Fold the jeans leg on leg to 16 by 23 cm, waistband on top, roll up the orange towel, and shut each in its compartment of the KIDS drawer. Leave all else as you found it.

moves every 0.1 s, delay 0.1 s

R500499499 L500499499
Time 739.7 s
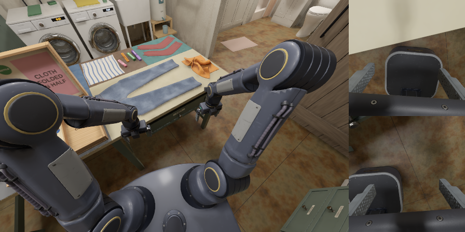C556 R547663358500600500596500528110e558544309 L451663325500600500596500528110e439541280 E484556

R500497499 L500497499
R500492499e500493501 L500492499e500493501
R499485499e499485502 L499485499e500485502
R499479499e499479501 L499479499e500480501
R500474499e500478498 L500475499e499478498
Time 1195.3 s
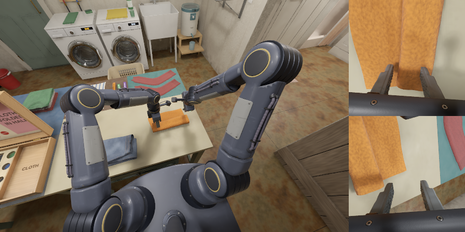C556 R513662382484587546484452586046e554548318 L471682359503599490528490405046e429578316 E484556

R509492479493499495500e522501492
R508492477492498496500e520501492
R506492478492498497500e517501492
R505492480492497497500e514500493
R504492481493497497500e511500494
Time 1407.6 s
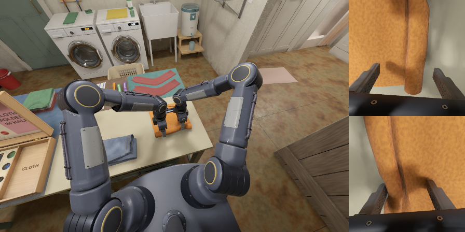C556 R509686359504599484473517595069e561578343 L480680347501600495528494404092e434570312 E484556

hold
hold
hold
hold
hold
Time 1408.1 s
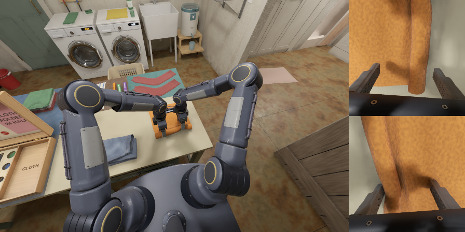C556 R509686359504599483473517595078e562578343 L480680347501600495528494404092e434570312 E484556

L500502499
L500504499
L500507499
L500509499
L500510499
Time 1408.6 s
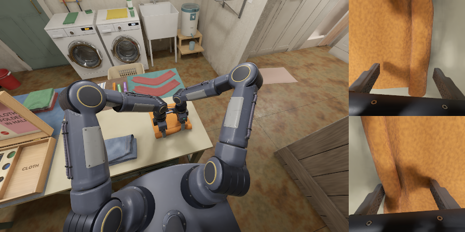C556 R509686359504599483473517595078e562578343 L480683347501600495528494404092e434571313 E484556

L500510499500500499500
L500508499
L499506499
hold
hold
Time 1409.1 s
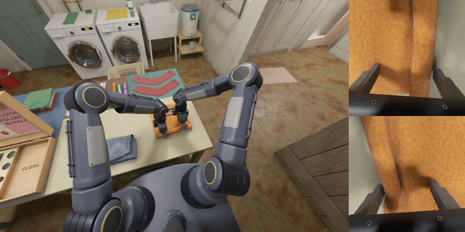C556 R509686359504599483473517595078e562578343 L480687348502600495528494404092e435574315 E484556

L499500501498499500494
L499499502496499499500
L499499501496500499500
hold
L499501499499500500490
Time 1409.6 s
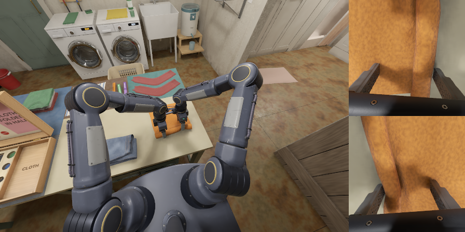C556 R509686359504599483473517595078e562578343 L480686349503600491528491404087e434576316 E484556

L500501498499500500490
L500500498499500500504
hold
hold
hold
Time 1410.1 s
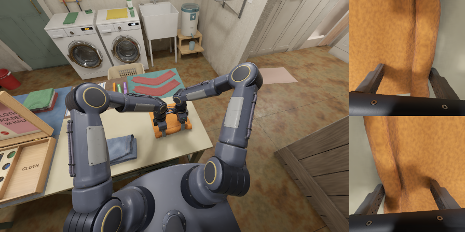C556 R509686359504599483473517595078e562578343 L480687348502600490528490405076e434576316 E484556

hold
hold
L498500500496500498490
L498499501493500497490
L498499501494500498490
